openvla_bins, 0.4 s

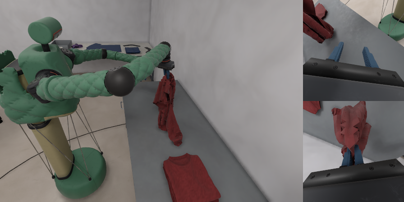R 113 -176 1110, 15 77 62, -79 -29 54, 8. L -89 -224 1591, -10 95 -29, -75 12 66, 56. Base. Camera 1814, 5 -81 -58

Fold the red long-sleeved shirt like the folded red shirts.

124 64 108 134 150 127 12 130 115 135 90 89 134 129 128 128 128
